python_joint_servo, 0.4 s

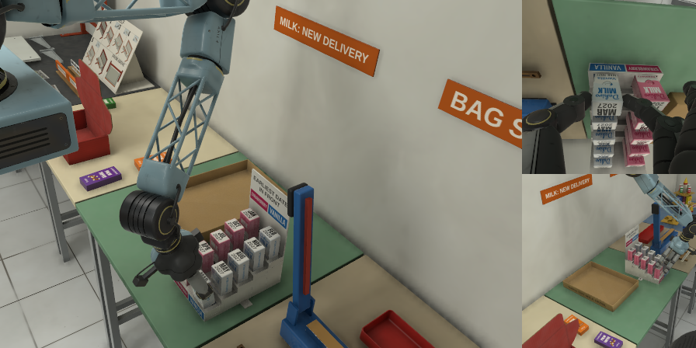R joints -9 89 -21 135 -18 -69 -62, 393 -102 109, 39 2 -92, 8 100 5, 41, tips 0 -36 176, 30 111 167, 0 28 178, -30 111 167. Torso joints 895. Camera -39 -698 925, 59 57 -57, 73 -67 8
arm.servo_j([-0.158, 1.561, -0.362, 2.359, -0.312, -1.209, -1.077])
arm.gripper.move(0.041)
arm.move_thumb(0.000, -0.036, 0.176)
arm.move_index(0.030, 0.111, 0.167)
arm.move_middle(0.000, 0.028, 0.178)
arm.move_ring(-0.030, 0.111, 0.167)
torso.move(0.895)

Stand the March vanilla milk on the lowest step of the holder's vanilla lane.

arm.servo_j([-0.155, 1.494, -0.374, 2.289, -0.441, -0.957, -0.989])
arm.gripper.move(0.026)
arm.move_thumb(0.000, -0.027, 0.174)
arm.move_middle(0.000, 0.015, 0.174)
arm.move_ring(-0.030, 0.112, 0.167)
